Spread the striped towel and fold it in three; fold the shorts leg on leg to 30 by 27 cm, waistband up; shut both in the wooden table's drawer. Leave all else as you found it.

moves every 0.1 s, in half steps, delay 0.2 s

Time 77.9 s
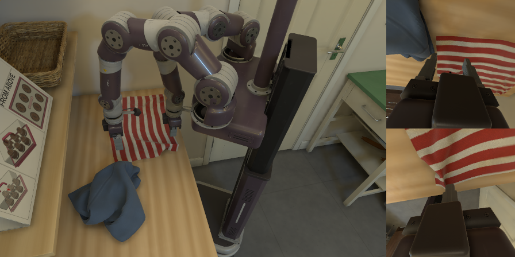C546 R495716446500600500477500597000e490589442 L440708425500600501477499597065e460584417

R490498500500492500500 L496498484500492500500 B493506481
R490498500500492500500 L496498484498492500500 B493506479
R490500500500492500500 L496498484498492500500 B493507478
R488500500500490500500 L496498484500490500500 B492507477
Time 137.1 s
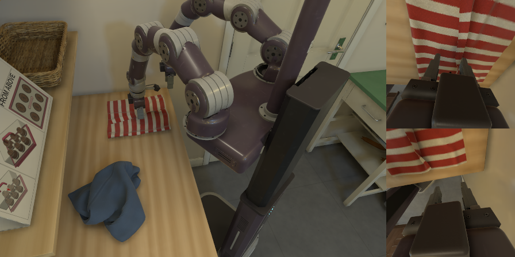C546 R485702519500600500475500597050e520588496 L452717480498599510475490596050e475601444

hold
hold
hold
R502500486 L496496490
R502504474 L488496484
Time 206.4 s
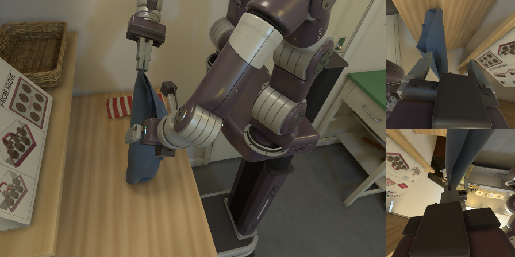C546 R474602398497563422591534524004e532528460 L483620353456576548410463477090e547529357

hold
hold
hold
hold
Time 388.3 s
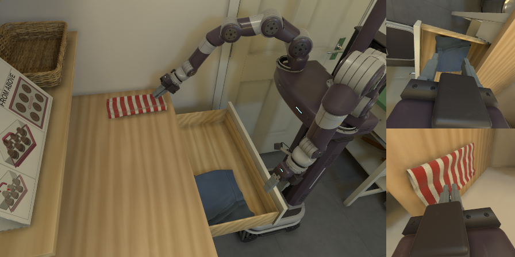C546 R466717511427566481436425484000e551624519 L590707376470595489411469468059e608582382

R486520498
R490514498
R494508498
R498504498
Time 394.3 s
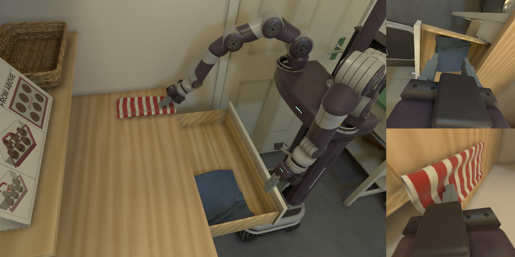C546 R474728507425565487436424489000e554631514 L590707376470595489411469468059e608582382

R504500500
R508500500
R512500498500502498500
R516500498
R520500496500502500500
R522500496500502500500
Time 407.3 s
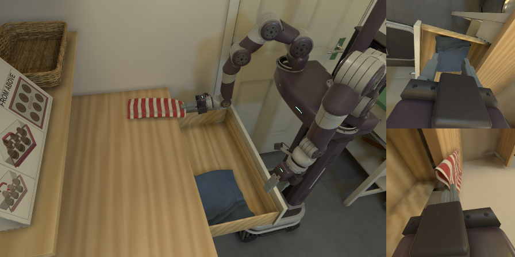C546 R502728505403521488479402498004e566648512 L590707376470595489411469468059e608583382

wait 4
R502490498500500498500
R502482498502500496500
R502474498502500492500
R504466496502502488500
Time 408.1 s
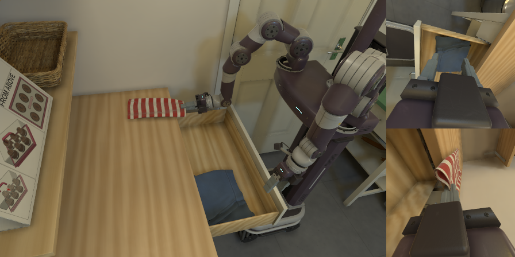C546 R502727505403522488478402498004e565647512 L590707376470595489411469468059e608583382

R502456494502504486500
R504452494502504484500
R502448494502502482500
R504448494502502482500
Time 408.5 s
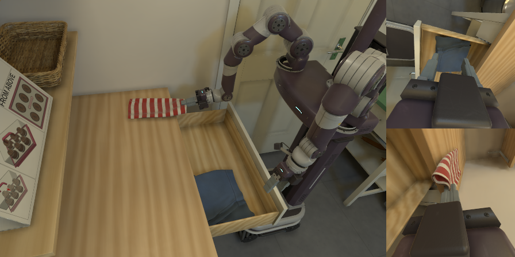C546 R503720504405531490469405496004e565635511 L590707376470595489411469468059e608583382

R504450494502504484500
R502450494500504486500
R502448494500504488500
R502448494500504488500
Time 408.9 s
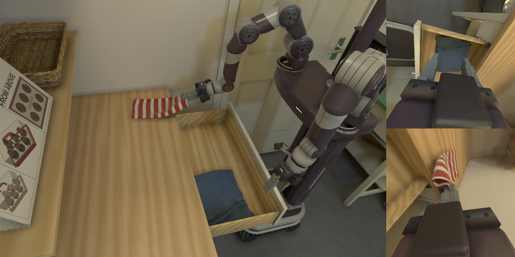C546 R503709503410542493458409496004e566618508 L590707376470595489411469468059e608583382

R502446494500504486500
R502446494500504486500
R504448494502506486500
R504450494502506486500
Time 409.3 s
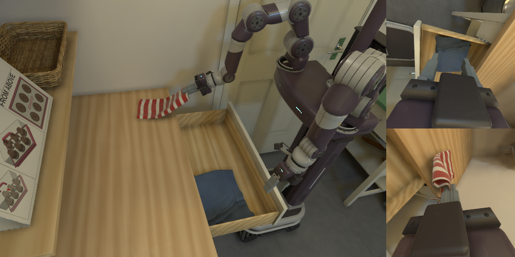C546 R503698502414550495450414497004e570604506 L590707376470595489411469468059e608583382

R502448492500504488500
R502448492500504488500
R502446492500506488500
R504446494500508488500
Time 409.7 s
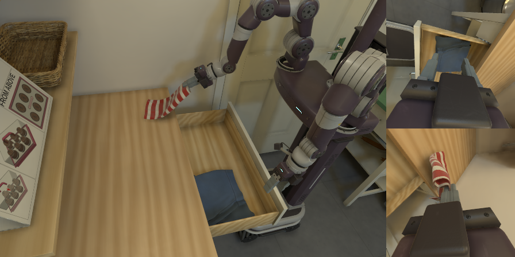C546 R504688500418558498442418499004e575591505 L590707376470595489411469468059e608583382

R504446492500508488500
R504446492500508490500
R504448492498508490500
R504448492498508490500
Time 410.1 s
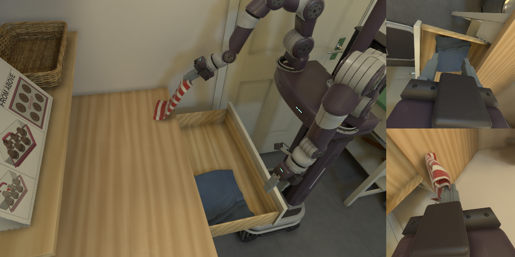C546 R504677498424565503435424502004e581580503 L590707376470595489411469468059e608583382

R502448492500508490500
R504450490500506490500
R504454492500506490500
R504458494500506492500
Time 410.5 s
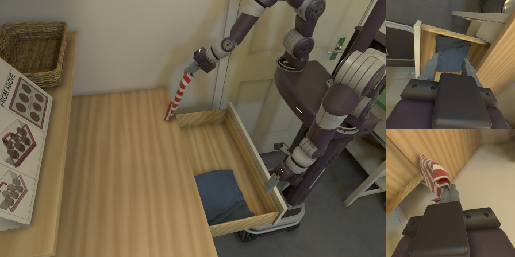C546 R505666496429570507431428506004e586571502 L590707376470595489411469468059e608583382

R502468494498506494500
R502478496498504496500
hold
hold
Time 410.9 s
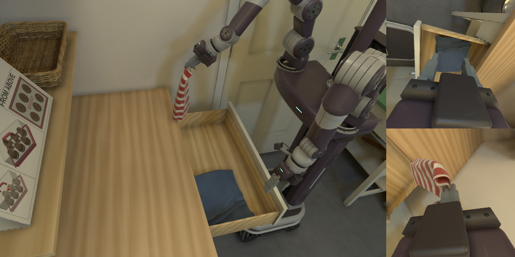C546 R505659495433573509427432510004e588564502 L590707376470595489411469468059e608583382

hold
R502498502
hold
hold
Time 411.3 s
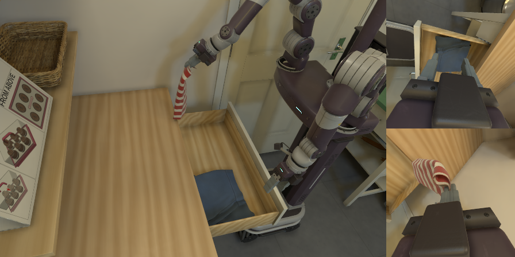C546 R505658494433574509427432510004e589563502 L590707376470595489411469468059e608583382

hold
hold
hold
hold
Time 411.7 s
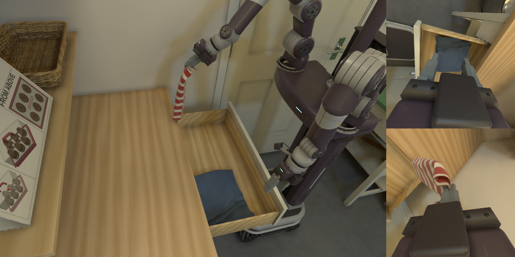C546 R505658494433574509427432510004e589563502 L590707376470595489411469468059e608583382

hold
hold
hold
hold
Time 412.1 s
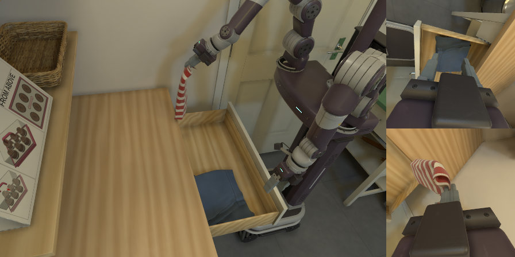C546 R505658494433574509427432510004e589563502 L590707376470595489411469468059e608583382

hold
hold
hold
hold
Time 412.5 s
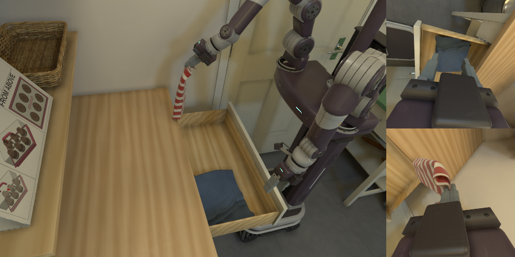C546 R505658494433574509427432510004e589563502 L590707376470595489411469468059e608583382

hold
hold
hold
hold
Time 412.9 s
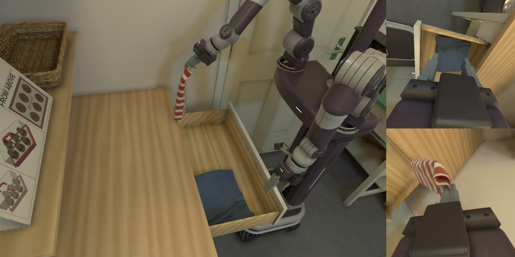C546 R505658494433574509427432510004e589563502 L590707376470595489411469468059e608583382

hold
hold
hold
hold
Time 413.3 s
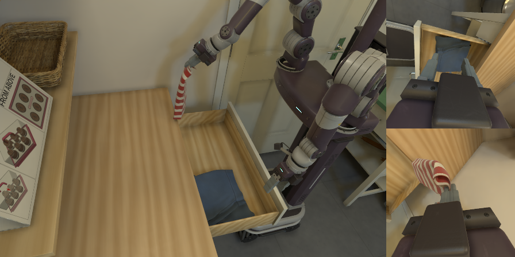C546 R505658494433574509427432510004e589563502 L590707376470595489411469468059e608583382

hold
hold
hold
hold
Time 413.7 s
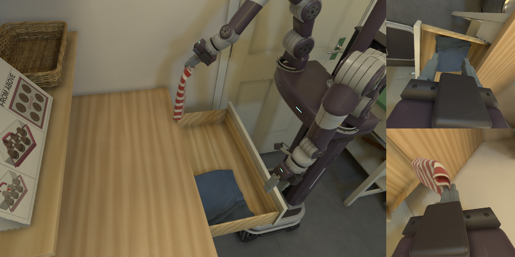C546 R505658494433574509427432510004e589563502 L590707376470595489411469468059e608583382

hold
hold
R506498500500502498500
R510500498500506496500
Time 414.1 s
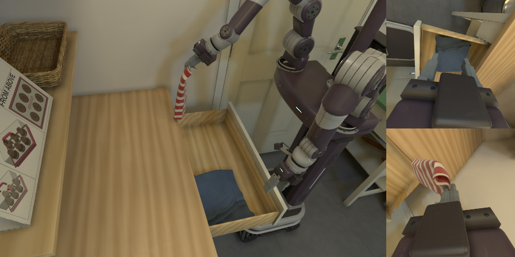C546 R505658494433574509427432510004e589563502 L590707376470595489411469468059e608583382

R514500498498510496500
R520500496498512494500
R524502496498516492500
R526504496498518492500
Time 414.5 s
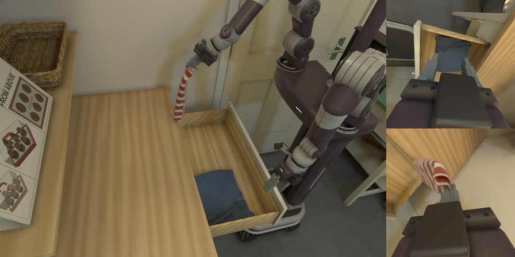C546 R507658494435575512426434514004e589562501 L590707376470595489411469468059e608583382

R526504494498518492500
R528506496498518492500
R526506496496518492500
R526506500496518492500
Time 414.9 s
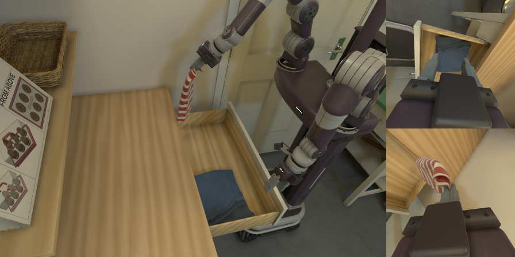C546 R512659492441579518425439524004e589561498 L590707376470595489411469468059e608583382

R524506500496518492500
R524508502498518492500
R522508504498518492500
R522508504496518492500
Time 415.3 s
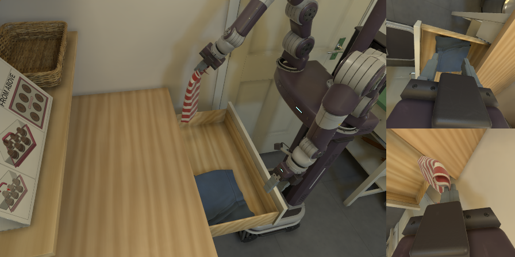C546 R517660492449582524426443536004e590560497 L590707376470595489411469468059e608583382

R522508506496520492500
R522512508496520494500
R520516510496520496500
R522518508496518496500
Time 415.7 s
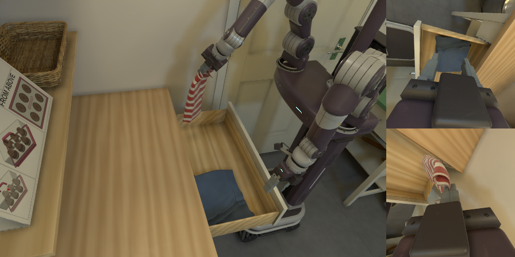C546 R522662492457586529428448547004e589561495 L590707376470595489411469468059e608583382

R522520508496518496500
R522524508496520496500
R520526508496520496500
R520526508496520496500
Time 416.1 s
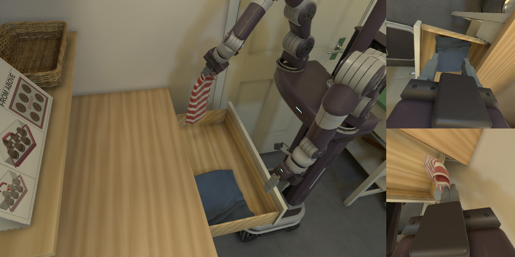C546 R526667494463587532434452558004e587562494 L590707376470595489411469468059e608583382

R518526508496518496500
R518528508494518494500
R516528508494520496500
R514528508496520496500
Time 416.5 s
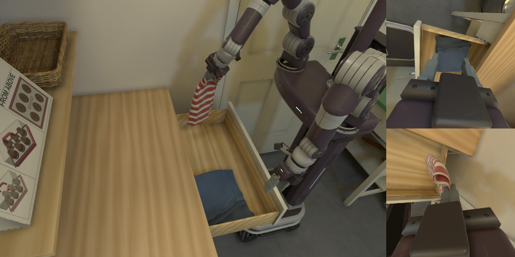C546 R530673495471589534442455568004e584564493 L590707376470595489411469468059e608583382

R512528508496518496500
R510526508494518496500
R508526510494518498500
R506526512494520498500
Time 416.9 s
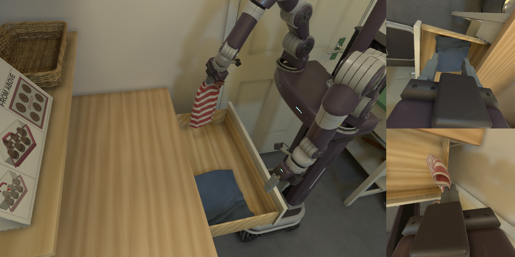C546 R532679497479591535451459577004e580568492 L590707376470595489411469468059e608583382

R504526516494520498500
R502526520494518498500
R502526524494518498500
R502526524494518498500
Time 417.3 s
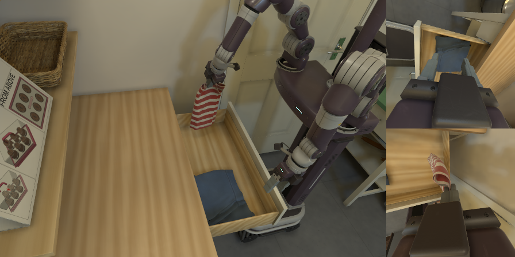C546 R533685499485593533462463585004e576571492 L590707376470595489411469468059e608583382

R500524522494518498500
R500522520496516498500
R500516516496510500500
R500510512498506500500
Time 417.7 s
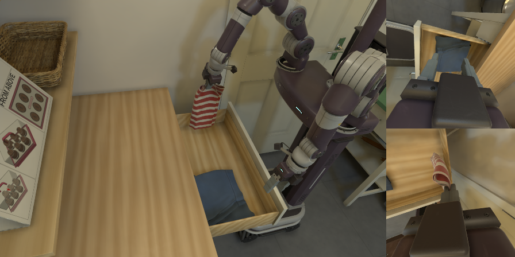C546 R533691504491595531473468591004e571575495 L590707376470595489411469468059e608583382

R502504508498504500500
hold
hold
hold
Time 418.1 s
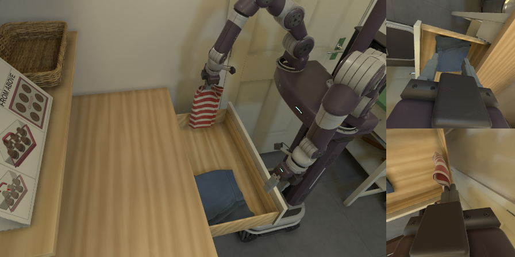C546 R533693506493595530476469592004e569577497 L590707376470595489411469468059e608583382

hold
hold
hold
hold
